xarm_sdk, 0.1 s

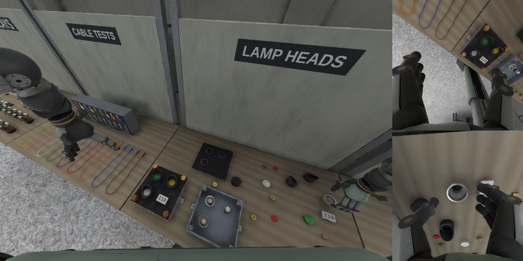R 335 -717 85, -1 1 -100, -93 37 1, 73, tips 0 -46 145, 23 44 147, 0 44 147, -23 44 147. L 425 378 391, -1 0 -100, 17 -98 0, 126, tips 0 76 145, 23 -74 147, 0 -74 147, -23 -74 147. Base. Camera 135 -3 801, 69 -1 -73, -1 -100 0
right.set_servo_cartesian([335.1, -717.2, 84.7, 179.3, 0.3, -112.0])
right.set_gripper_position(492)
right.move_thumb(0.0, -46.3, 144.9)
right.move_index(23.0, 43.9, 146.7)
right.move_middle(0.0, 44.4, 146.7)
right.move_ring(-23.0, 43.7, 146.9)
left.set_servo_cartesian([425.3, 378.4, 391.0, 179.9, 0.4, 10.0])
left.set_gripper_position(850)
left.move_thumb(0.0, 75.7, 144.9)
left.move_index(23.0, -74.0, 146.6)
left.move_middle(0.0, -74.0, 146.6)
left.move_ring(-23.0, -74.0, 146.6)
base.move(0.0, 0.0, 0.0)

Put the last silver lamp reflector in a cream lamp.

right.set_servo_cartesian([334.1, -719.2, 70.9, 179.5, 0.1, -112.3])
right.set_gripper_position(488)
right.move_index(23.0, 44.3, 146.7)
right.move_middle(0.0, 44.1, 146.7)
right.move_ring(-23.0, 44.4, 146.9)
left.set_servo_cartesian([424.9, 378.8, 391.0, 179.9, 0.4, 10.0])
base.move(0.0, 0.1, 0.0)
